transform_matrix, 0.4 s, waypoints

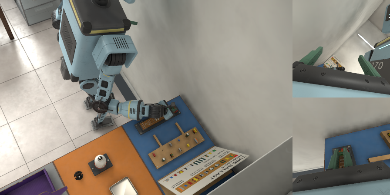R 344 -481 850, 78 12 -61, 16 -99 0, 14. L 253 93 1030, 45 -75 49, -83 -14 54, 110. Base. Camera -294 -1039 2464, 28 37 -88, 92 -38 13
right matrix: 0.605 0.159 0.780 0.344 0.101 -0.987 0.123 -0.481 0.790 0.004 -0.613 0.850; gripper: 0.014
left matrix: 0.336 -0.828 0.450 0.253 0.647 -0.144 -0.748 0.093 0.684 0.542 0.488 1.030; gripper: 0.110
base: 0.000 0.000 0.000

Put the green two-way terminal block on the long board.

right matrix: 0.607 0.161 0.778 0.344 0.106 -0.987 0.122 -0.481 0.788 0.009 -0.616 0.845; gripper: 0.000
left matrix: 0.336 -0.828 0.450 0.253 0.648 -0.144 -0.748 0.093 0.684 0.543 0.488 1.030
